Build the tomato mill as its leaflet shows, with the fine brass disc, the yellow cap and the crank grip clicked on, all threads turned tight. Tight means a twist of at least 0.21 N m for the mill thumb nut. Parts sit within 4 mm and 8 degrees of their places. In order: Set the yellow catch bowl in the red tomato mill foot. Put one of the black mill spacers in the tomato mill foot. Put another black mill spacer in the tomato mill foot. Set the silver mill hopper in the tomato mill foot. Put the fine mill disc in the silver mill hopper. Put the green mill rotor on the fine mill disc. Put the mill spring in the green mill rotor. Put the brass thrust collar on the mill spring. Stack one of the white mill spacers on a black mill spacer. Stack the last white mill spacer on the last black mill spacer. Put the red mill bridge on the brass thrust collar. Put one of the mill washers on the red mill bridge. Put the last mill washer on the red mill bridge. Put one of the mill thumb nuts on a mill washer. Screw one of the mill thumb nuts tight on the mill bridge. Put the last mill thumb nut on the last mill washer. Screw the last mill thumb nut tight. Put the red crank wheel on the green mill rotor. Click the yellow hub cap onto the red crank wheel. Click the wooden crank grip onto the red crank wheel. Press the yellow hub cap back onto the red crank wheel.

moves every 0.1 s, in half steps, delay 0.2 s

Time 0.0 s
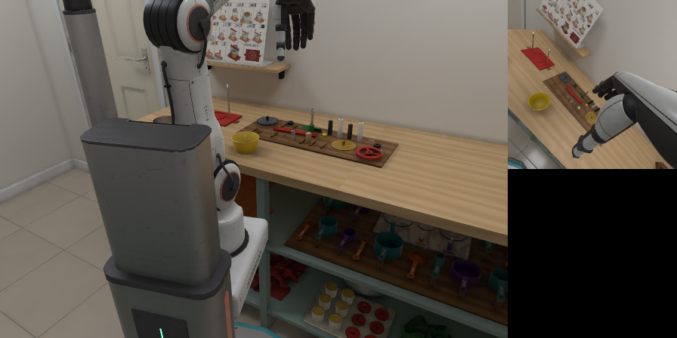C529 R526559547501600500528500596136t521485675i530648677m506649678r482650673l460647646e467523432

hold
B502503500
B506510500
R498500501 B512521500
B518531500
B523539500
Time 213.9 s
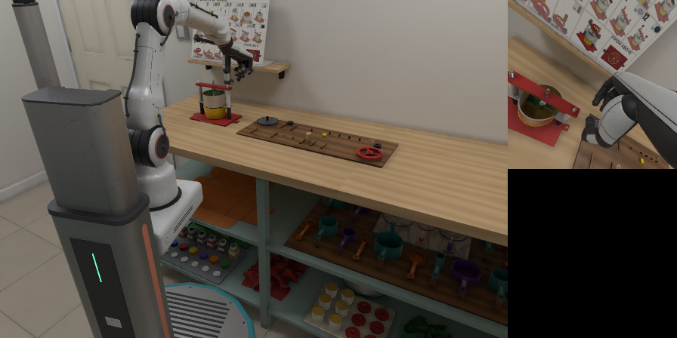C529 R482614654501600502555497583017t524540655i524594657m509561605r486557594l470555585e432530528

R597514453499502498500
R595514453499504498500
R598516454
R597516453500504500500
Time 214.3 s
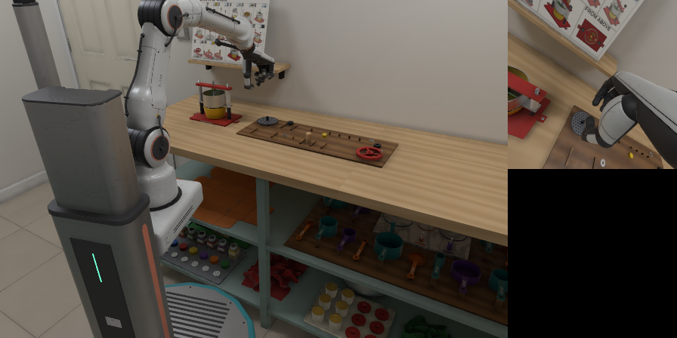C529 R504617644501600502557498582017t524540655i524594657m509561605r486557594l470555585e438530526

R597520453
R597518453501502497500
R595520453501502497500
R597520453501504497500
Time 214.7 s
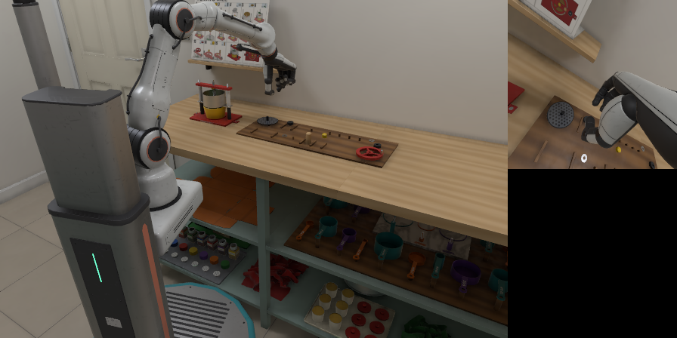C529 R525621634501600502559498581017t524540655i524594657m509561605r486557594l470555585e446533527

R594522456499504498500
R596522455
R595522453499502498500
R595524451501504497500
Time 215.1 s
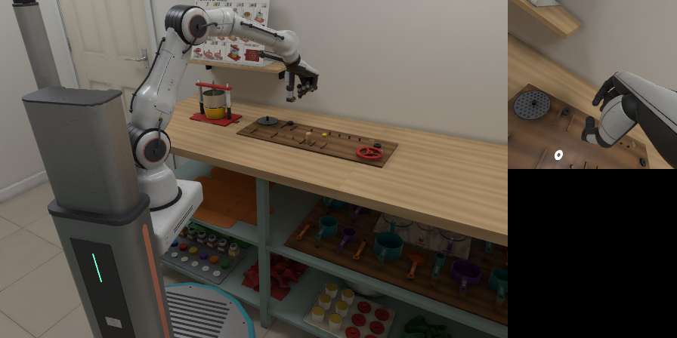C529 R546626624501600501560498580017t524540655i524594657m509561605r486557594l470555585e456537528

R593524452
R593526452
R595526451500504500500
R591526453
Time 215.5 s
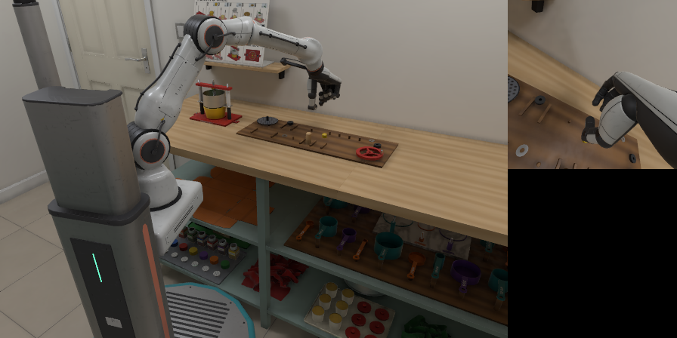C529 R567632615501600501561498579017t524540655i524594657m509561605r486557594l470555585e467544528

R590528451501504497500
R591530449
R587532450
R586534451501502497500
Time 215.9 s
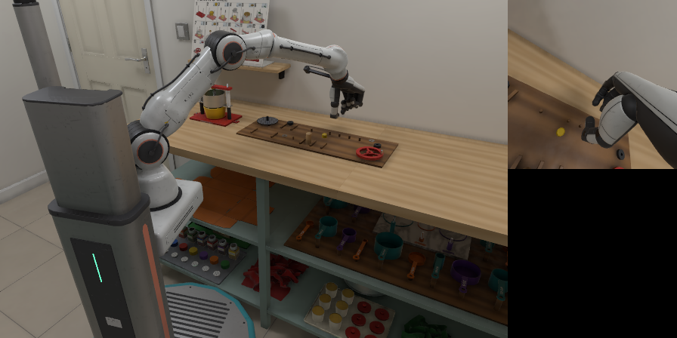C529 R588638604501600501563499578017t524540655i524594657m509561605r486557594l470555585e481556527

R581536451499504498500
R573536452
R550534464501502497500
R527528478
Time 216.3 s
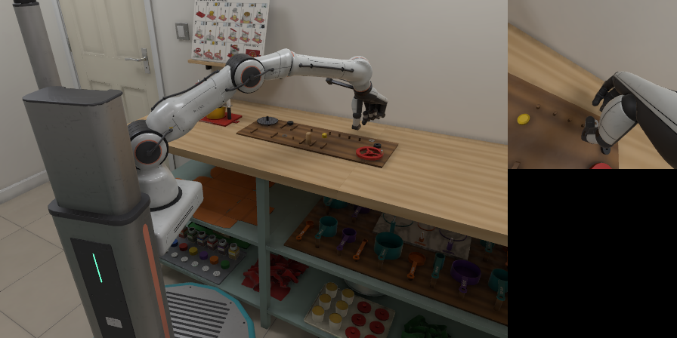C529 R607646594501600500564499577017t524540655i524594657m509561605r486557594l470555585e494573526

R511512491
hold
hold
hold
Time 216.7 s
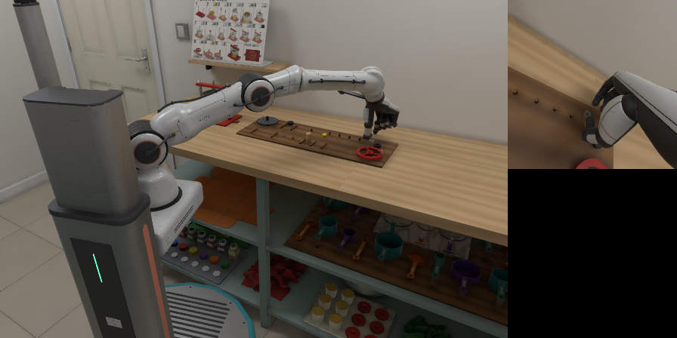C529 R615652588501600501565499576017t524540655i524594657m509561605r486557594l470555585e499584524

hold
hold
R496496500
hold
hold
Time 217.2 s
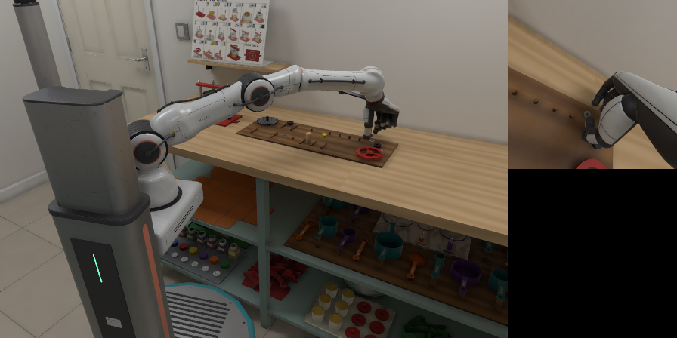C529 R615652588502600501565498576017t524540655i524594657m509561605r486557594l470555585e499584524

R497498499
hold
R497498499t500501500i500498500
R497506499i500498499
R497518497t500504498i500495498m500500498r500500498l500500498
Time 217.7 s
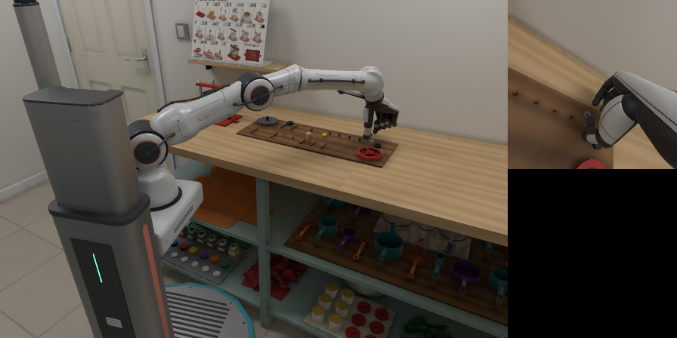C529 R615652589502600501565498576017t524540655i524594657m509561605r486557594l470555585e499584524

R497526497t500503500i500498500m499500500r499500500l500500499
R497522499501500497500t500502499i500497499m500500499r500500499
R497514499t500498501i500501501m500500501r500500501l500500501
Rt500499500i500499500
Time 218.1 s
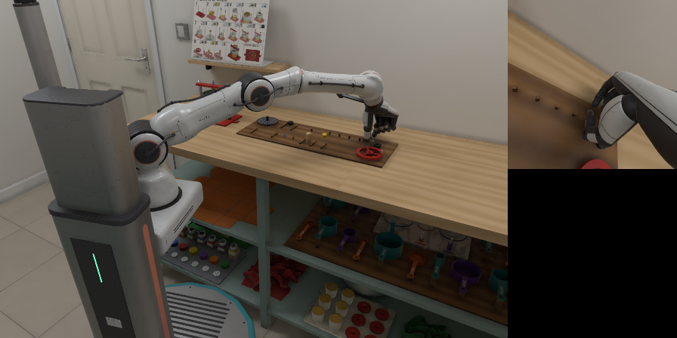C529 R615656588502600501565498576012t524543654i525591656m509561604r486557593l470555584e499584524

Rt500503499i500496499m500501497r500501498l500501498
Ri501495499m500500495r500500496l501501496
Rr500500496
Rt500503500m500500495r500500496l501501496
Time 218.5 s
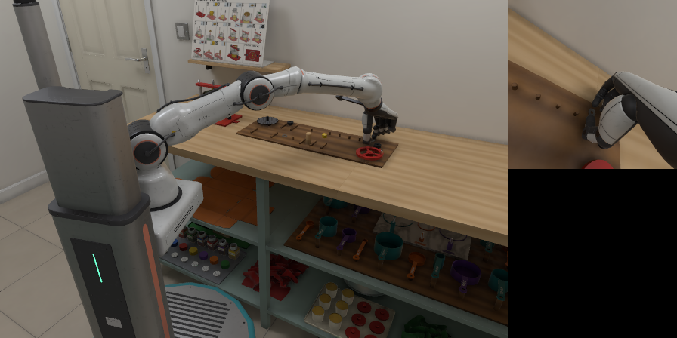C529 R615658588503600501565497576010t524544653i525588655m509562603r486557592l469556583e499583524

Ri500498500m500500496r500500496l501501497
Rt500502500m500500496r500501496l501501497
Rt500502500i500498500m500500496r500501496l500501497
Rt500503500i500497500m500500496r500501496l500501497
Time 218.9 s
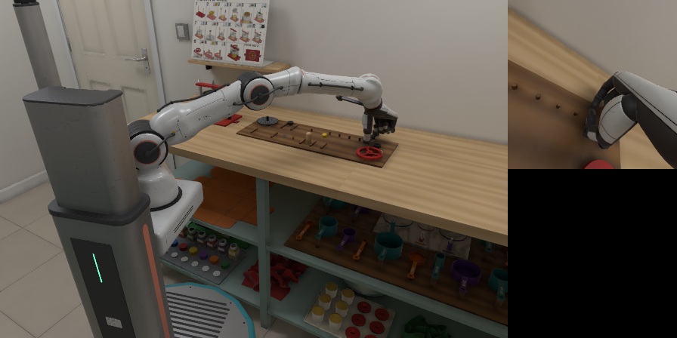C529 R615658588503600501565497576005t524547653i526585655m509562597r486557587l470557578e499583524

Rm500500496r499501496l500501497
Rt500502500i500498500m500501497r499501497l500501497
Rt500503499m500502499r499502499l500500499
R496488500i500497499
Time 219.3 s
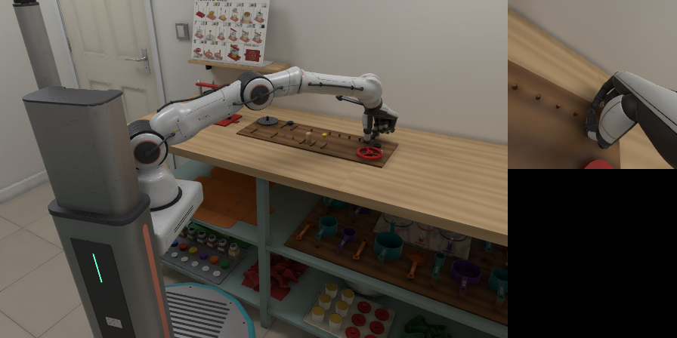C529 R615658588503600501565497576004t524548654i525584656m509562592r486558582l470559575e499583524

R490472502
R471456514m500500501
R448452526
R429454537t501504499i501496499
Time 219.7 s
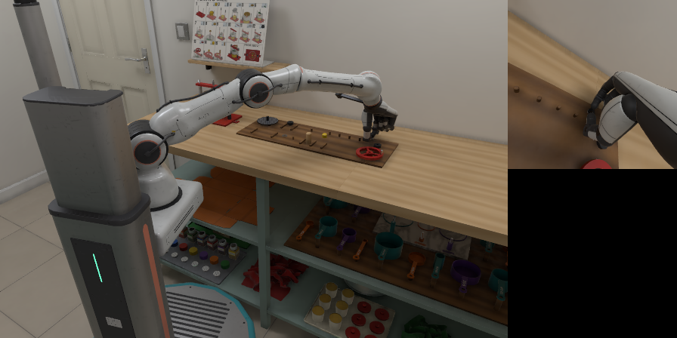C529 R613654589503600501565497576004t524548654i525584656m509563592r485560582l469559574e498581524

R416456542m500500499r500501499
R408458545498500501500i501496498m500501498r500501498l500500499
R407460546t500505499i500495498l500501499
R405462549t500505498m500500498r500501498l500501499
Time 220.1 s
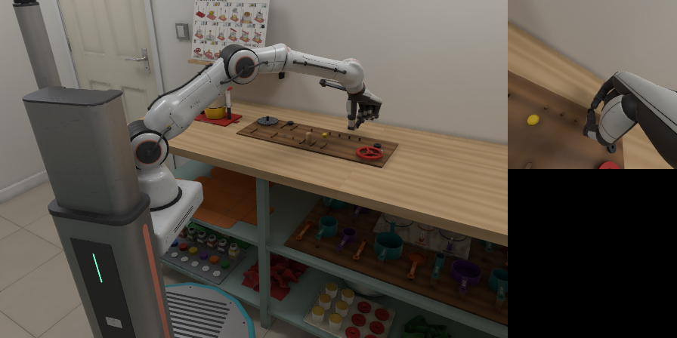C529 R598645597503600501565497576004t525548654i526584657m509563592r486560581l469559574e488564526

R407464546
R407466546499500503500
R406468544
R405468547
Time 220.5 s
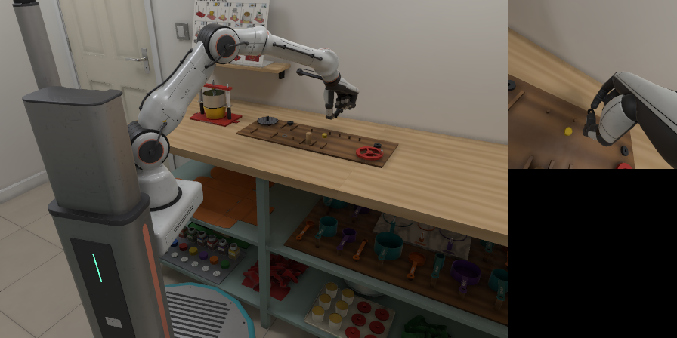C529 R578638608504600501565497576004t524548655i525583657m509564589r486561580l468560573e474549527

R404468545
R404470545
R406470544
R406470544
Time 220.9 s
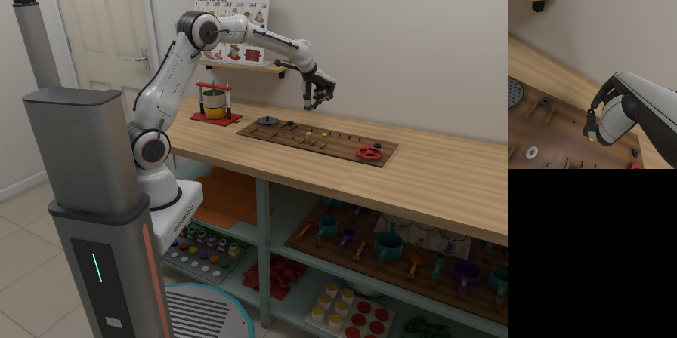C529 R558631618503600501565497576004t524548655i525583657m509564589r486561580l468560573e462540528

R406472544
R406474544501502502500
R404474545
R401472544
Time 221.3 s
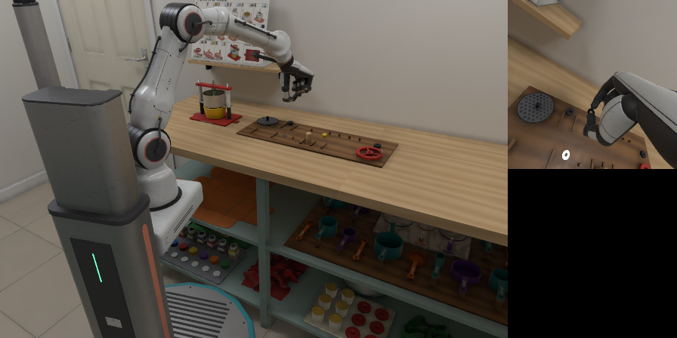C529 R537626628503600501565497576004t524548655i525583657m509564589r486561580l468560573e451535527

R403474543
R403476543
R406476544
R403476543
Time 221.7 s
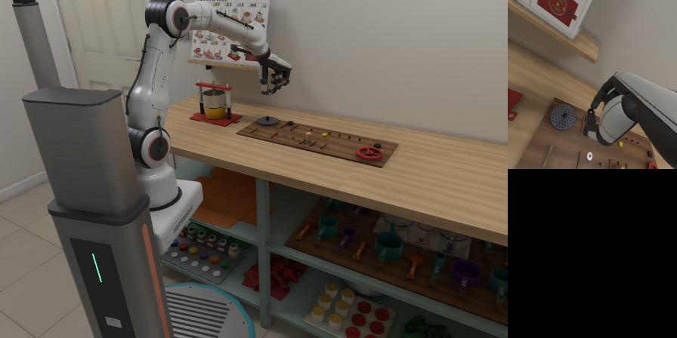C529 R516621638503600502566497575004t524548655i525583657m509564589r486561580l468560573e442531526

R401478544
R403478543
R403480543
R404482540
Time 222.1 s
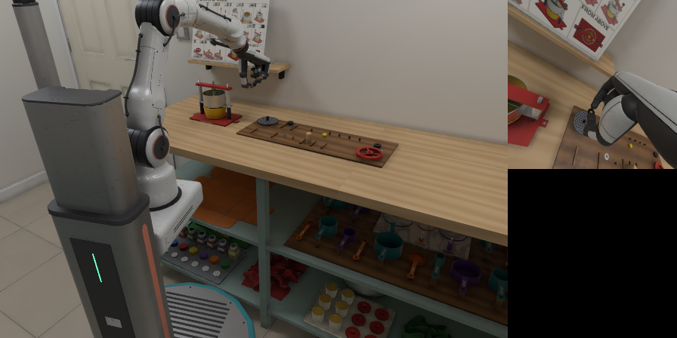C529 R496616648503600502566497575004t524548655i525583657m509564589r486561580l468560573e435530527

R406486540
R423492533
R445500523
R470502511
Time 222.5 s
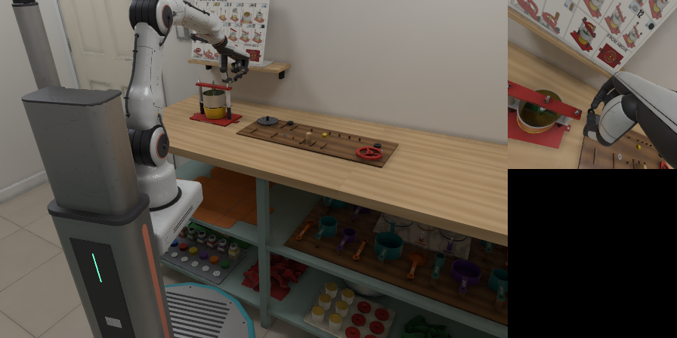C529 R475613657503600502566497575004t524548655i525583657m509564589r486561580l468560573e430530530

R490500502
hold
hold
hold
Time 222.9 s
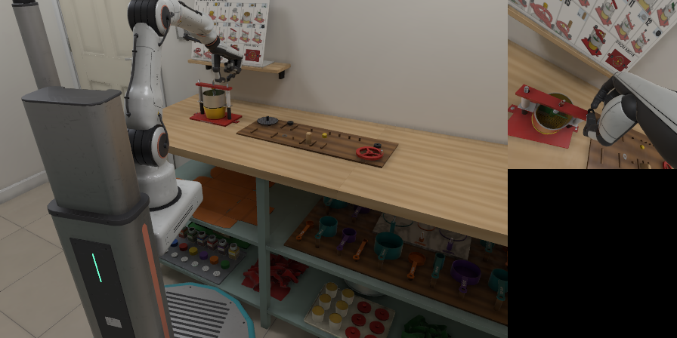C529 R470613660503600502566497575004t524548655i525583657m509564589r486561580l468560573e428531532

hold
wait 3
R501500497
R503500497
hold
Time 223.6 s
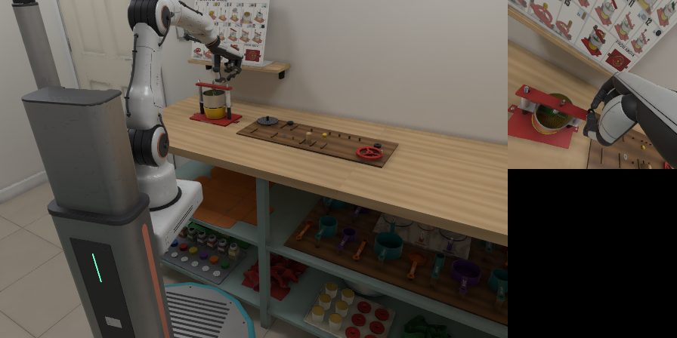C529 R470613660502600502566497575004t524548655i525583657m509564589r486561580l468560573e428531532

hold
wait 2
R503502497
R506506498499502498500
R504508498
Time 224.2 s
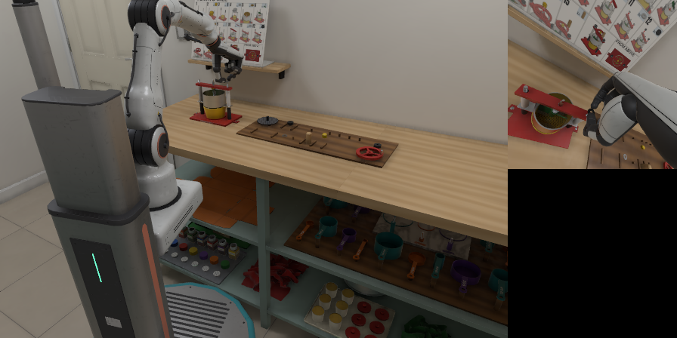C529 R470613659502600502566497575004t524548655i525583657m509564589r486561580l468560573e428531532

R501508497
R500508496
R501508497
R501508497
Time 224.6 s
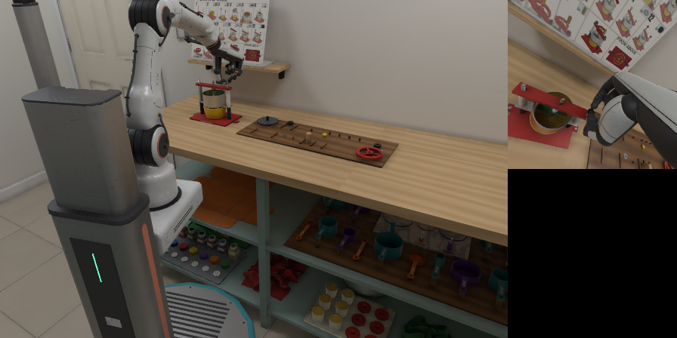C529 R471616659503600501567497575004t524548655i525583657m509564589r486561580l468560573e428531532

R501510497
R499510498
R499508498
R499508498
